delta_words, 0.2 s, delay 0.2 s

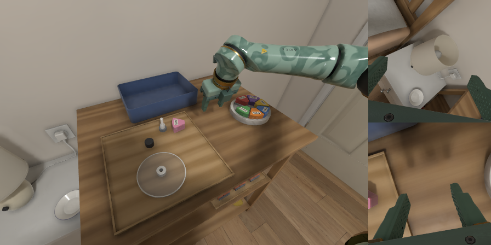R 102 340 456, -9 95 31, 93 -3 37, 56. L -527 56 -41, -55 66 51, 29 -42 86, 110. Base. Head -25 43. Camera 1221, 0 68 73, 100 0 0

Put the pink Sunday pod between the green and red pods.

R left 94 down 7 near 27 tipnear 14 cw 12 tipleft 1 L right 0 tipaway 0 B500500500
